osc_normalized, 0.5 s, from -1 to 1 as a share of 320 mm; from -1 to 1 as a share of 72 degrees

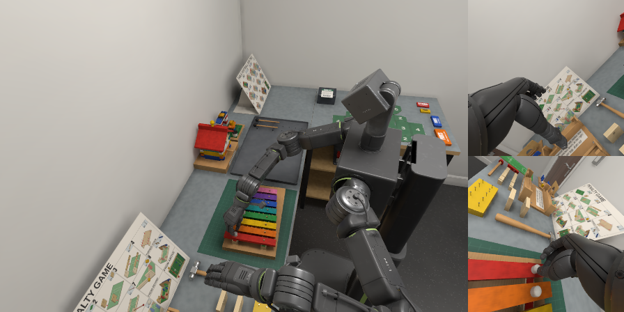R 438 247 887, 0 0 -100, 34 94 0, 8, tips 12 32 105, 19 57 105, 5 47 105, -8 34 55, -18 33 50. L 280 552 1179, 35 0 -94, -94 0 -35, 81, tips 13 10 103, 18 -89 104, 3 -90 105, -11 -90 102, -24 -88 86. Base. Camera 94 803 1845, 38 -65 -66, -89 -45 -7

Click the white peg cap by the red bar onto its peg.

[0.002, 0.000, -0.056, 0.000, 0.000, 0.000, 0.92, 0.000, 0.000, 0.000, 0.000, -0.027, 0.000, 0.000, 0.000, 0.000, 0.000, 0.000, 0.000, 0.000, 0.000, 0.000, 0.000, 0.000, 0.000, 0.000, 0.000, 0.000, -1.00, 0.000, 0.000, 0.000, 0.000, 0.000, 0.000, 0.000, 0.000, 0.000, 0.000, 0.000, 0.000, 0.000, 0.000, 0.000, 0.000, 0.000, 0.000]
